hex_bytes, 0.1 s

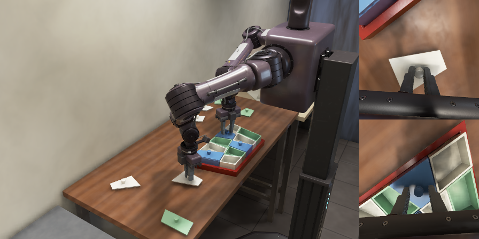R 220 815 1434, 0 100 0, 90 0 43, 36. L 31 858 1138, 0 100 -1, 51 -1 -86, 17. Base. Camera 1739, 0 46 89, 100 1 0

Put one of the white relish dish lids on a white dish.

8428017937FE7FF7ACACB8307ED748800800800E92800800800
